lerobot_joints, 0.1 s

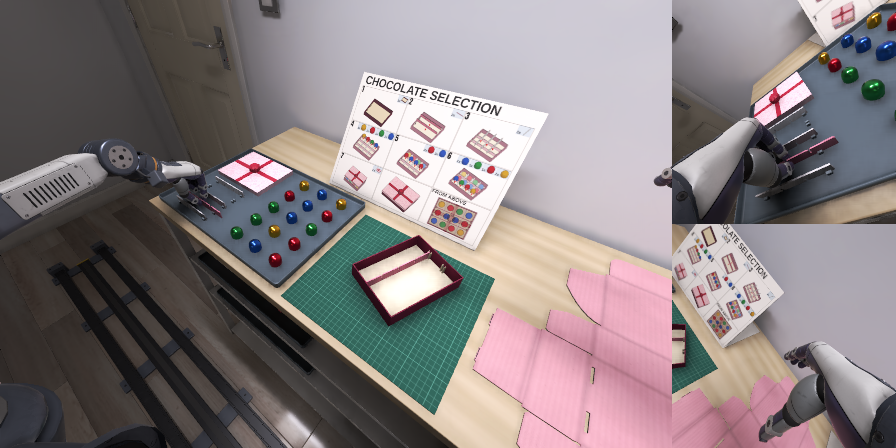R joints 112 72 -77 117 -95 91 -136, 476 -319 272, 0 0 -100, 100 0 0, 96, tips 15 -12 123, 21 106 124, 4 106 125, -13 107 122, -28 104 102. L joints 57 79 -62 83 98 -43 -20, 580 512 21, 11 -3 -99, -95 28 -11, 0, tips 15 -40 124, 17 -53 126, 6 -44 72, -10 -40 64, -21 -39 58. Torso joints 570. Base. Head 15 44. Camera 129 22 483, 69 19 -70, 26 -96 0
{"right_j1.pos": 111.9, "right_j2.pos": 72.5, "right_j3.pos": -76.9, "right_j4.pos": 117.4, "right_j5.pos": -94.6, "right_j6.pos": 90.9, "right_j7.pos": -135.5, "right_grip.pos": 100, "right_thumb_x.pos": 15.0, "right_thumb_y.pos": -12.0, "right_thumb_z.pos": 123.1, "right_index_x.pos": 21.1, "right_index_y.pos": 105.6, "right_index_z.pos": 124.2, "right_middle_x.pos": 4.0, "right_middle_y.pos": 106.3, "right_middle_z.pos": 125.3, "right_ring_x.pos": -12.5, "right_ring_y.pos": 106.7, "right_ring_z.pos": 121.6, "right_little_x.pos": -28.1, "right_little_y.pos": 104.4, "right_little_z.pos": 102.2, "left_j1.pos": 57.5, "left_j2.pos": 78.9, "left_j3.pos": -62.1, "left_j4.pos": 82.9, "left_j5.pos": 97.7, "left_j6.pos": -43.4, "left_j7.pos": -19.7, "left_grip.pos": 0, "left_thumb_x.pos": 15.2, "left_thumb_y.pos": -39.9, "left_thumb_z.pos": 124.2, "left_index_x.pos": 16.6, "left_index_y.pos": -53.0, "left_index_z.pos": 125.6, "left_middle_x.pos": 6.4, "left_middle_y.pos": -44.0, "left_middle_z.pos": 72.1, "left_ring_x.pos": -9.6, "left_ring_y.pos": -40.3, "left_ring_z.pos": 64.3, "left_little_x.pos": -21.2, "left_little_y.pos": -39.0, "left_little_z.pos": 58.1, "t1.pos": 570.1, "forward.pos": 0.0, "left.pos": 0.0, "turn_left.pos": 0.0, "pan.pos": 15.4, "tilt.pos": 44.3}

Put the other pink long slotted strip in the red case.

{"right_j1.pos": 111.9, "right_j2.pos": 72.4, "right_j3.pos": -76.9, "right_j4.pos": 117.4, "right_j5.pos": -94.6, "right_j6.pos": 90.9, "right_j7.pos": -135.5, "right_grip.pos": 100, "right_thumb_x.pos": 14.9, "right_thumb_y.pos": -12.0, "right_thumb_z.pos": 123.1, "right_index_x.pos": 21.1, "right_index_y.pos": 105.6, "right_index_z.pos": 124.2, "right_middle_x.pos": 3.9, "right_middle_y.pos": 106.3, "right_middle_z.pos": 125.3, "right_ring_x.pos": -12.6, "right_ring_y.pos": 106.7, "right_ring_z.pos": 121.6, "right_little_x.pos": -28.1, "right_little_y.pos": 104.4, "right_little_z.pos": 102.2, "left_j1.pos": 57.5, "left_j2.pos": 78.8, "left_j3.pos": -62.1, "left_j4.pos": 82.7, "left_j5.pos": 97.7, "left_j6.pos": -43.5, "left_j7.pos": -19.8, "left_grip.pos": 0, "left_thumb_x.pos": 16.0, "left_thumb_y.pos": -45.6, "left_thumb_z.pos": 122.9, "left_index_x.pos": 17.4, "left_index_y.pos": -47.4, "left_index_z.pos": 123.9, "left_middle_x.pos": 6.4, "left_middle_y.pos": -44.0, "left_middle_z.pos": 69.1, "left_ring_x.pos": -9.6, "left_ring_y.pos": -40.3, "left_ring_z.pos": 61.3, "left_little_x.pos": -21.0, "left_little_y.pos": -39.0, "left_little_z.pos": 56.2, "t1.pos": 570.1, "forward.pos": 0.0, "left.pos": -0.1, "turn_left.pos": 0.0, "pan.pos": 15.4, "tilt.pos": 44.3}
